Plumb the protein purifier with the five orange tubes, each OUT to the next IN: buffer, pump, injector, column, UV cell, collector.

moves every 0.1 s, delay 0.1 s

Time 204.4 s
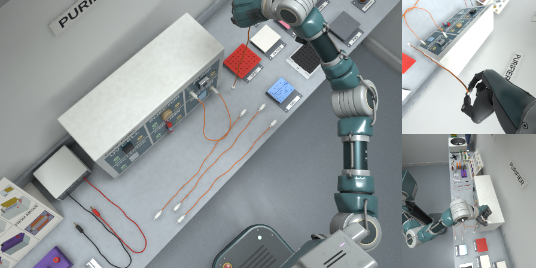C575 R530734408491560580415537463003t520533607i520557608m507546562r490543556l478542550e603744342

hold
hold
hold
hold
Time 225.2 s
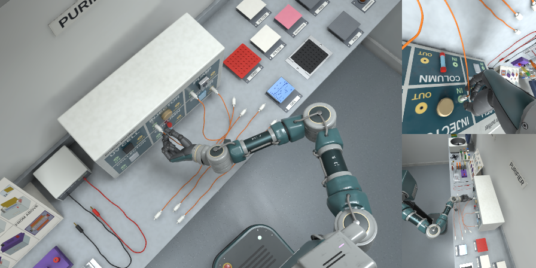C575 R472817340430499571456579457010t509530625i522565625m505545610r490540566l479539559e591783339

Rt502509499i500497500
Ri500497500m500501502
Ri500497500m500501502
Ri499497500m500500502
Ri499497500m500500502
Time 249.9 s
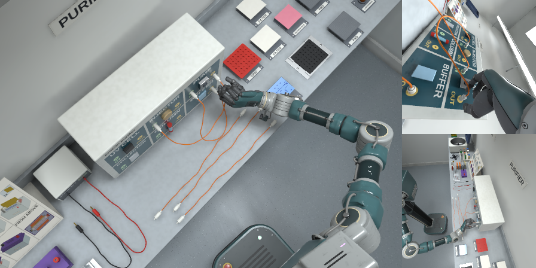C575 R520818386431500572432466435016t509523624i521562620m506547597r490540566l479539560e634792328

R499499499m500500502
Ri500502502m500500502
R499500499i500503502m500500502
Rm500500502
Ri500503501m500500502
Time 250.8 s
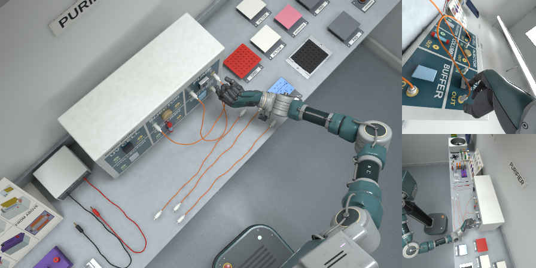C575 R519818386430500572433466435019t509523624i521569624m505547603r490540566l479539560e633792328

Ri500502501m500501502
Rm500500502
Rm500500502
Rm500500502
Rm500501502
Rm500501502
Rm500501502
Rm500501502
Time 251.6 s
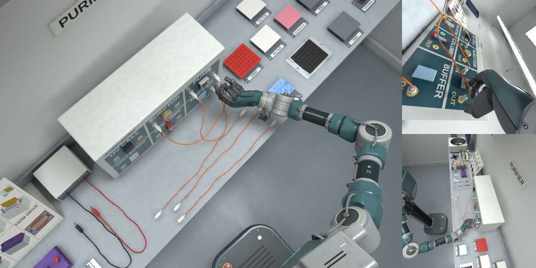C575 R519818386430500572433466435021t509524624i521571625m505549609r490540566l479539560e633792328

Rt501509500i501497501m500496500
Rt500506501m500496500
Rt500506501i501497501
Rt501508500i501497500m500498501
Rt501509499i500497500
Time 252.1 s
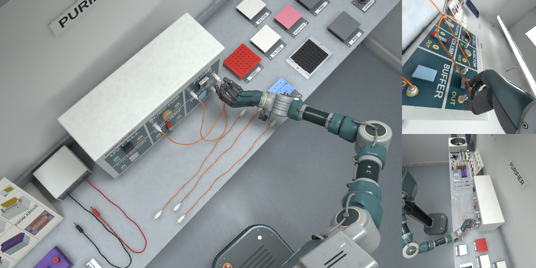C575 R519818386430500572433466435011t509530625i522568626m505545609r490540566l479539560e633792328

Rt501507499i500497500m500500502
Ri499497500m500500502
Ri499497500m500500502
Ri499497500m500500502
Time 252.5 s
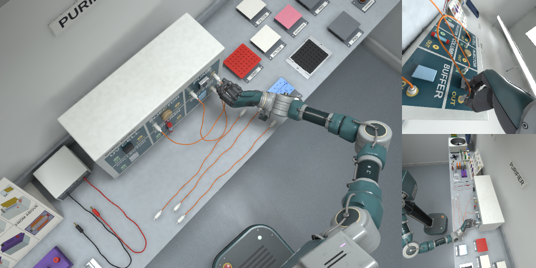C575 R519818386430500572433466435004t510536625i522564626m505545612r490540566l479539560e633792328

Ri500497500m500501502
Ri500497500m500501502
Ri500497500m500501502
Ri500497500m500501502
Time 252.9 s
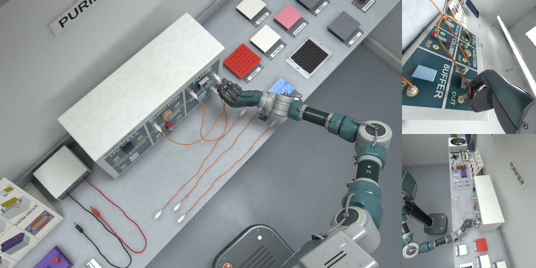C575 R519818386430500572433466435002t510536625i521560626m505546614r490540566l479539560e633792328

Ri500496499
R500499499i500495499m500501502
hold
Rm500501502
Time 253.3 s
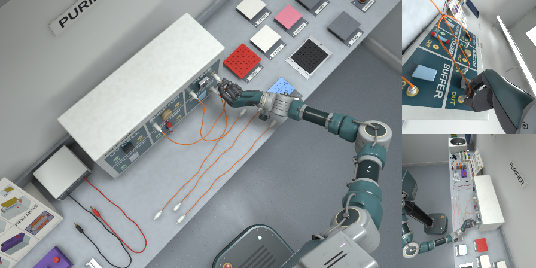C575 R519818386431500572432466435000t510536625i521555626m505547616r490540566l479539560e633792328

R499499499
Rm499501502
hold
Rm499501502
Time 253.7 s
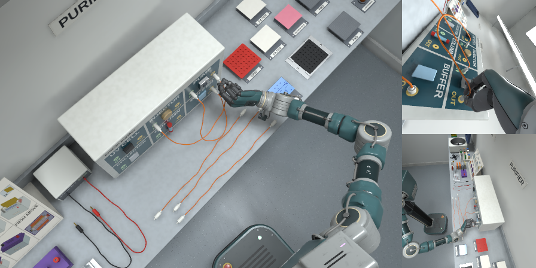C575 R519818387430500572433466435000t510537624i521554625m505549618r490540566l479539560e633792328

R499499499m500501502
hold
Rm500501502
R500500499m500501502
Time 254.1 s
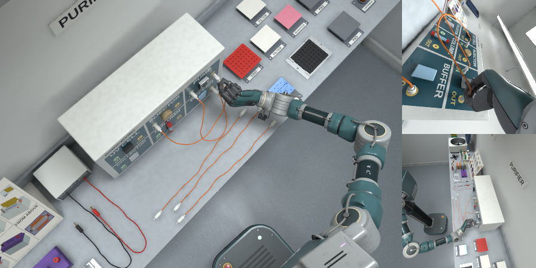C575 R519818387430500572433466435000t511538624i521554625m504551621r490540566l479539560e633792328

Rm500501502
R499499499m500502502
Rm500502502
Rm500502502
Rm500502502
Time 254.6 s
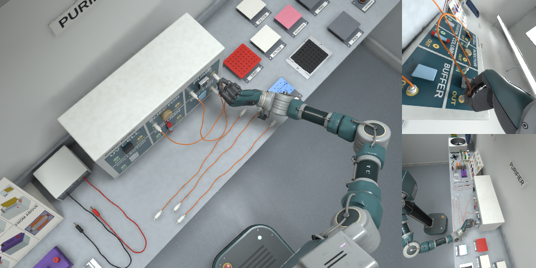C575 R519818387430500572433466435000t511538624i521554625m504553624r490540566l479539560e632792328

hold
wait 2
R499499500
R498499501
R497499501
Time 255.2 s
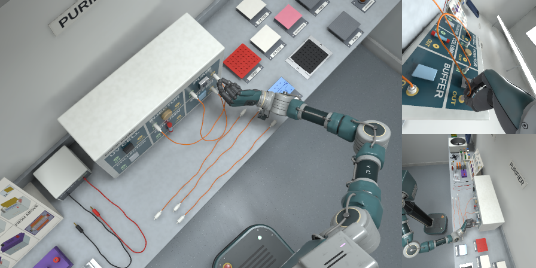C575 R519818387430500572433466435001t511538624i521554625m504554625r490540566l479539560e632792328

R496498502m499502502
R495498503t501501500
R495498504t502501500m499504502
Rt504502499m500506503
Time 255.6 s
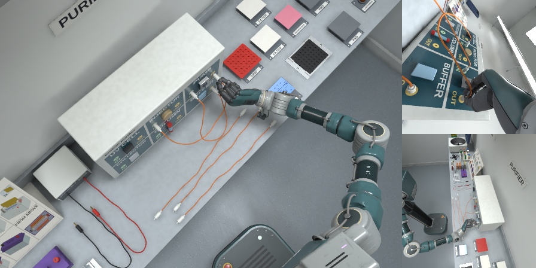C575 R518818387430500572433466434000t510537624i521554625m504551623r490540566l479539560e631793328

Rt505504499m500507503
Rt505505499m501507503
hold
hold
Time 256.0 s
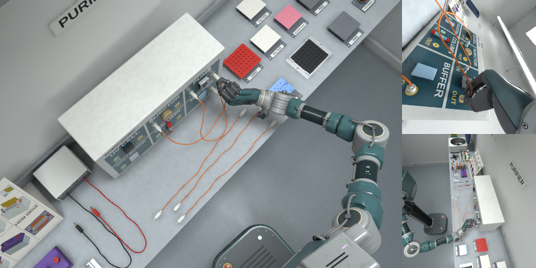C575 R518818388430500572433466435000t515539624i521554625m505552622r490540566l479539560e631793328

hold
hold
hold
hold
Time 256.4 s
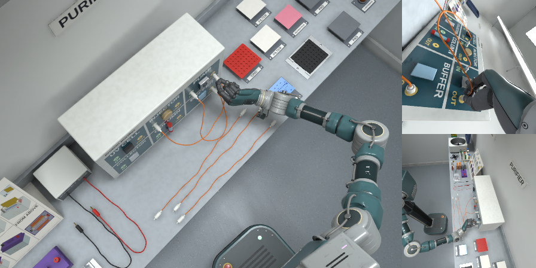C575 R518818388430500572433466434000t515540624i521554626m505553622r490540566l479539560e631793329

R496499505
R495499506
R494499507
R493499507
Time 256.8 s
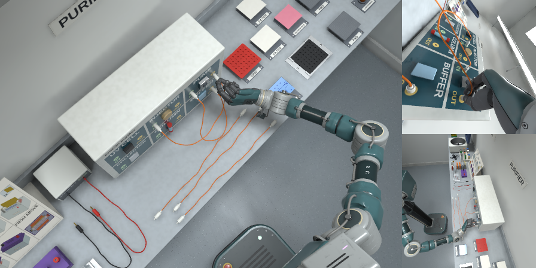C575 R518818388430499572433466434000t516540624i521554625m505553621r490540566l479539560e630793329

R492499508t500497501m499498501
R491499507t499494502i499500500m499497500
R491498507t498493502m499497500
Rt498494501m500500501
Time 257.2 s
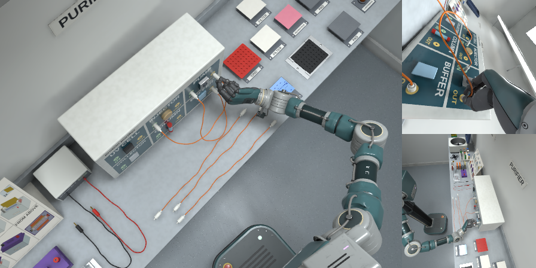C575 R517818389430500572433466435000t516535626i521553625m504547619r490540566l479539560e629793329

Rt498499500i500503501m500504503
Rt499507498m500506504
R495500504
hold
R495500504500500500500t500508498i501498499m499506504
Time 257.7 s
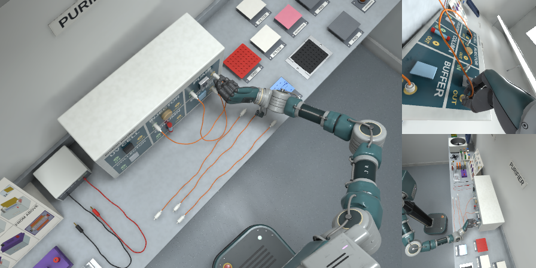C575 R516817389430500572433466435003t515532626i521556626m505544616r490540566l479539560e629793329

Rt500513496
Rt501516495m499506504
R495499503t501516495i500498500m500506504
Ri499497499m500506504
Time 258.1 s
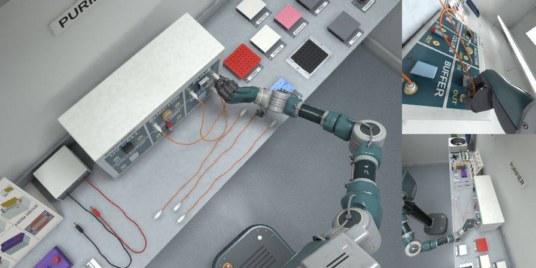C575 R516818389430499572433466434000t516536624i522556626m505546615r490540566l479539560e629793329

Rt500514496i498496499m500506504
hold
hold
Rt498499500i501494498m500499501
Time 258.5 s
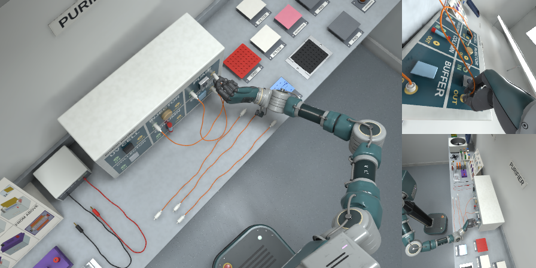C575 R516818389430500572433466434000t516539624i520558627m505548615r490540566l479539560e629793329

Rt497498500m500497500
Rt497497500m500497500
Rt497501500
Rt498505499i500497499m500503503
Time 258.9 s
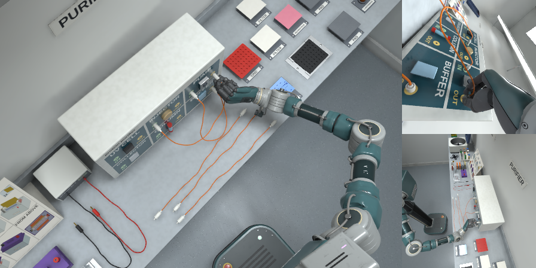C575 R516818390430500572433466434000t514533625i522554625m505542612r490540566l479539560e628793329

Rt499510498m500506504
hold
hold
R495497502t499505498
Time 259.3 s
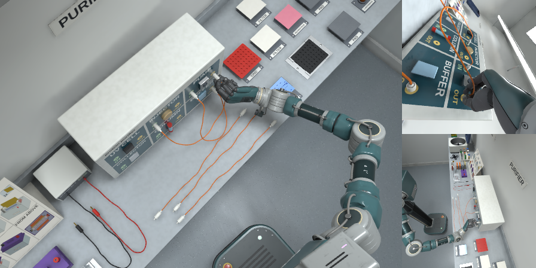C575 R516818390430500572433466435000t514536625i522555625m505544612r490540566l479539560e629793329

R494497502t500507497i500496499m499506504
R493497503t500509496
R493497503t501512495i500496498
Rt501514495m499505504
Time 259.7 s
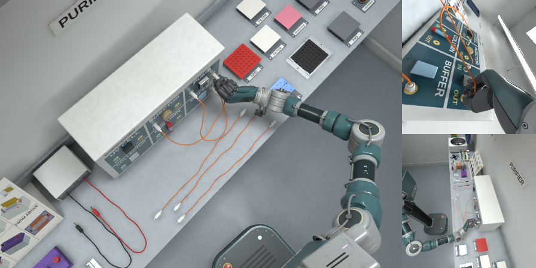C575 R515817390430500572433466435000t514536624i523554625m505545611r490540566l479539560e628793329

Rt500511497m500504504
hold
hold
hold
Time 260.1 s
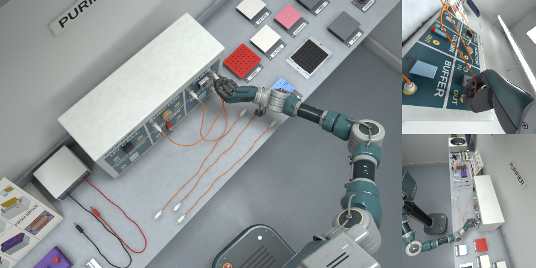C575 R515817390430500572433466435000t515537624i523553625m505546610r490540566l479539560e628793329

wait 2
R497498501
R500498499
R502499498
R503499497
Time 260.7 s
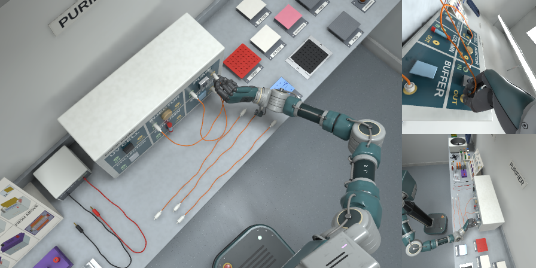C575 R516817390430500572433466435000t515538624i523554625m505547612r490540566l479539560e629793329

R504499496
R506499495t499500501m500496500e504496500
R507499494t499499501m500496500e505495500
R506499494t499499501
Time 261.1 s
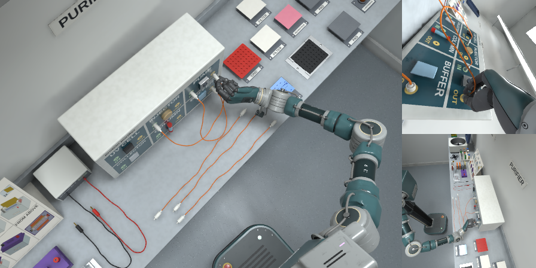C575 R517818389430500572433466435000t515539624i523554625m505548614r490540566l479539560e630792329

R503500496m500498500
Rt500502499m500499501
Rt501504498m500501502
hold
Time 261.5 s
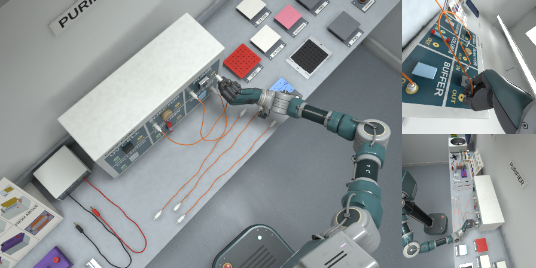C575 R519818388430500572433466435000t514536625i523552624m505544614r490540566l479539560e632791329

hold
hold
hold
R499501499
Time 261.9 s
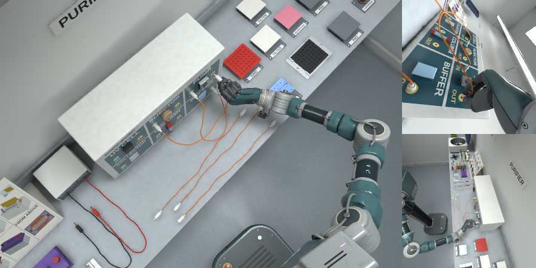C575 R519818388430500572433466435000t515537624i523553624m505545614r490540566l479539560e632791329

R498503500
R498503500
R498501500
R499500500
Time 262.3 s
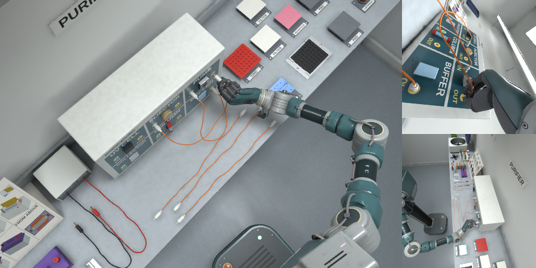C575 R518819389430500572433466435000t515537624i523553624m505545614r490540566l479539560e631792329

hold
hold
R500499498
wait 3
R500500499
R500500500
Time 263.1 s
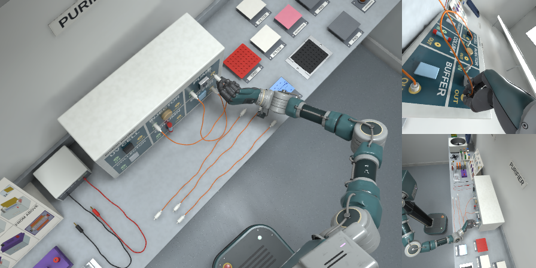C575 R518819389430500572433466435000t515537624i523553624m505545614r490540566l479539560e630792329

hold
R499499500
R498499500
R498498500
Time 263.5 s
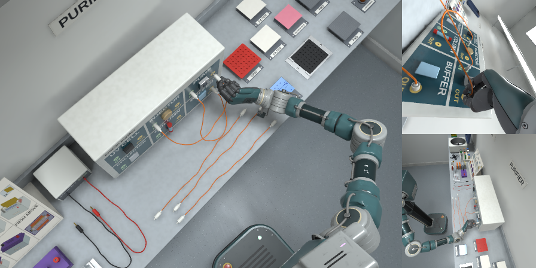C575 R518819390430500572433466435000t515537624i523553624m505545614r490540566l479539560e630792329

R498498500t500502500m500505504
Rt500503500m500506504
Rt500504500
Rt500505500m500506504
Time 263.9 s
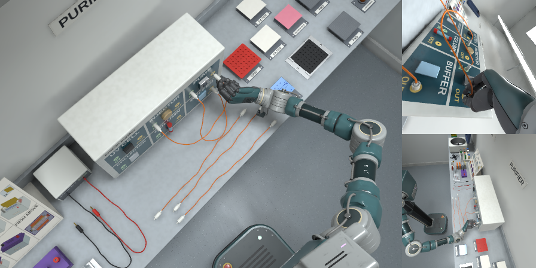C575 R518819390430500572433466435000t515537625i523553624m505545614r490540566l479539560e629792329

Rt500505499m499506504
Rm499506504
hold
hold
